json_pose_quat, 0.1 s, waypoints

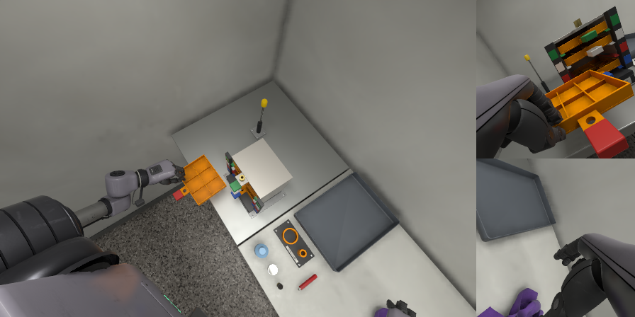R 299 -424 215, -4 -39 -92, 100 6 -7, 96, tips 15 -12 123, 26 105 124, 5 106 125, -16 106 122, -40 102 103. L 244 357 125, 30 -27 -92, -89 27 -37, 0, tips 15 -39 124, 21 -51 126, 5 -50 125, -12 -42 56, -28 -40 50. Base. Head 39 69. Camera 203 35 950, 28 23 -93, 63 -78 0
{"right": {"position": [0.299, -0.424, 0.215], "rotation": [0.121, 0.665, 0.719, -0.162], "gripper": 0.096, "thumb": [0.015, -0.012, 0.123], "index": [0.026, 0.105, 0.124], "middle": [0.005, 0.106, 0.125], "ring": [-0.016, 0.106, 0.122], "little": [-0.040, 0.102, 0.103]}, "left": {"position": [0.244, 0.357, 0.125], "rotation": [0.043, -0.570, 0.796, -0.199], "gripper": 0.000, "thumb": [0.015, -0.039, 0.124], "index": [0.021, -0.051, 0.126], "middle": [0.005, -0.050, 0.125], "ring": [-0.012, -0.042, 0.056], "little": [-0.028, -0.040, 0.050]}, "base": [0.000, 0.000, 0.000], "head": [0.683, 1.200]}

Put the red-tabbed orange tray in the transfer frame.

{"right": {"position": [0.300, -0.425, 0.216], "rotation": [0.119, 0.664, 0.721, -0.160]}, "left": {"position": [0.233, 0.286, 0.132], "rotation": [0.038, -0.561, 0.801, -0.204], "thumb": [0.019, -0.067, 0.111], "index": [0.020, -0.034, 0.118], "middle": [0.005, -0.036, 0.117], "little": [-0.027, -0.040, 0.051]}, "head": [0.665, 1.200]}
